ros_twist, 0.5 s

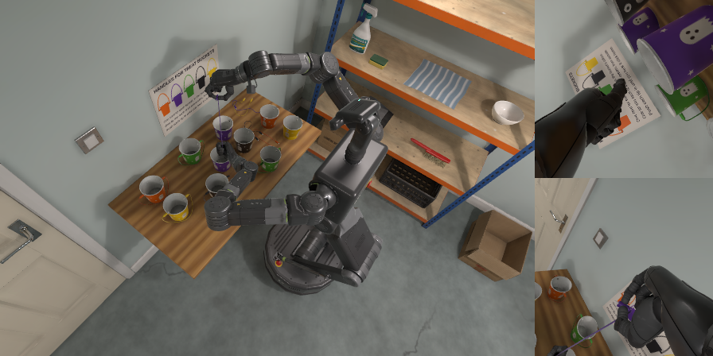R 533 139 1321, 25 18 -95, 78 55 31, 0, tips 18 36 106, 19 54 108, 6 45 62, -10 43 56, -22 42 51. L 565 173 993, 86 50 -12, -50 87 0, 0, tips 54 -100 77, 21 -42 63, 5 -40 64, -10 -37 59, -24 -37 55. Base. Camera -79 730 2143, 26 -45 -85, -80 -60 7

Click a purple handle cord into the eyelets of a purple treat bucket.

right_twist: {linear: {x: 0.000, y: 0.000, z: 0.000}, angular: {x: 0.00, y: 0.00, z: 0.00}}
right_gripper: {position: 0.000}
right_thumb: {thumb_x: 0.000, thumb_y: 0.000, thumb_z: 0.000}
right_index: {index_x: 0.000, index_y: 0.000, index_z: 0.000}
right_middle: {middle_x: 0.000, middle_y: 0.000, middle_z: 0.000}
right_ring: {ring_x: 0.000, ring_y: 0.000, ring_z: 0.000}
right_little: {little_x: 0.000, little_y: 0.000, little_z: 0.000}
left_twist: {linear: {x: 0.000, y: 0.000, z: 0.000}, angular: {x: 0.00, y: 0.00, z: 0.00}}
left_gripper: {position: 0.000}
left_thumb: {thumb_x: 0.000, thumb_y: 0.000, thumb_z: 0.000}
left_index: {index_x: 0.000, index_y: 0.000, index_z: 0.000}
left_middle: {middle_x: 0.000, middle_y: 0.000, middle_z: 0.000}
left_ring: {ring_x: 0.000, ring_y: 0.000, ring_z: 0.000}
left_little: {little_x: 0.000, little_y: 0.000, little_z: 0.000}
cmd_vel: {linear: {x: 0.000, y: 0.000}, angular: {z: 0.000}}
